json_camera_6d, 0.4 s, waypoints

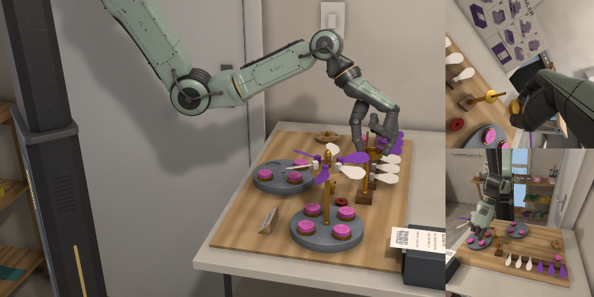R 352 -2 1340, -5 99 9, 97 7 -22, 22, tips 19 27 148, 20 83 150, 8 53 77, -13 50 69. Base. Camera 1622, -6 -90 -42
{"arm": {"position": [0.352, -0.002, 1.340], "rotation": [0.225, -0.071, 0.972, 0.973, 0.070, -0.220], "gripper": 0.022, "thumb": [0.019, 0.027, 0.148], "index": [0.020, 0.083, 0.150], "middle": [0.008, 0.053, 0.077], "ring": [-0.013, 0.050, 0.069]}, "base": [0.000, 0.000, 0.000]}

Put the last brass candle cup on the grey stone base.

{"arm": {"position": [0.288, -0.061, 1.387], "rotation": [0.190, -0.038, 0.981, 0.980, 0.061, -0.187], "gripper": 0.007, "thumb": [0.020, 0.038, 0.146], "index": [0.021, 0.072, 0.148], "middle": [0.008, 0.054, 0.076], "ring": [-0.013, 0.051, 0.068]}, "base": [0.000, 0.000, 0.000]}
